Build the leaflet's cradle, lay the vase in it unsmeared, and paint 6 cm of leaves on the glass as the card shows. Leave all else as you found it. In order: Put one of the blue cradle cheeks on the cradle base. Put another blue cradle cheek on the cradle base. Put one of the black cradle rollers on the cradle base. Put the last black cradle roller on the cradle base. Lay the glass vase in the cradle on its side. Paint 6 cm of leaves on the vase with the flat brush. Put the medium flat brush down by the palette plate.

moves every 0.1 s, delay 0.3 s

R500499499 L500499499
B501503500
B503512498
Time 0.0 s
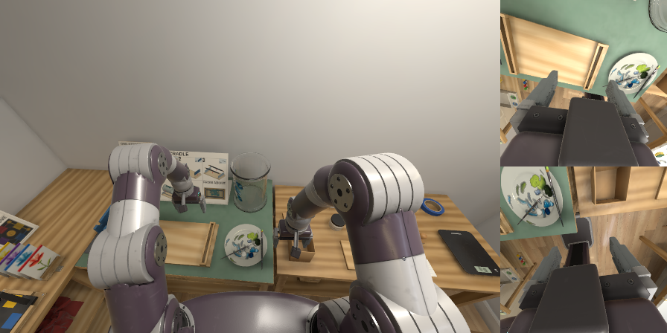C544 R537669324500600501600500500094e543550291 L438676364500600500600500500094e445566318 E500544

B506523496
B510535495
B513545494
B515552493
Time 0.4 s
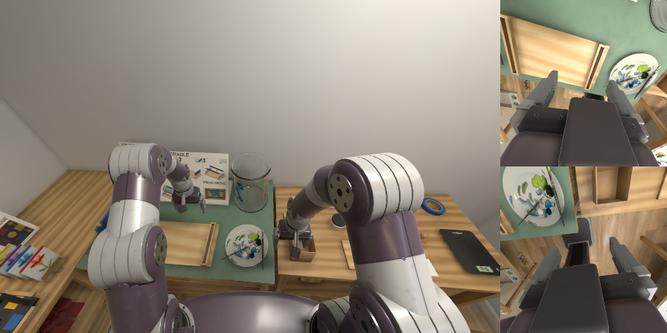C544 R536669324499600501600500500094e540550291 L437676364500600500600500500094e443566319 E500544

B516558492
B517562491
B518563491
B518561492
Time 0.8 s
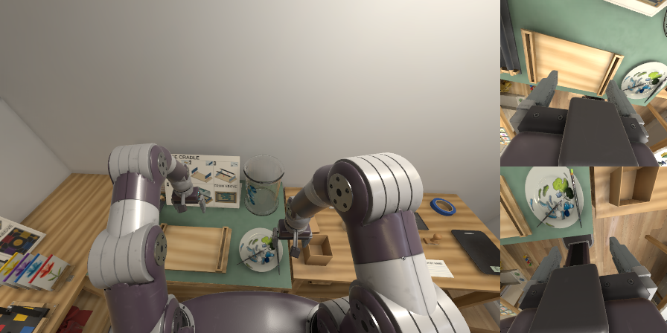C544 R537669324500600501600500501094e542550291 L437676364500600500600500500094e445566318 E500544

B517558492
B515553492
B512545494
B509535495
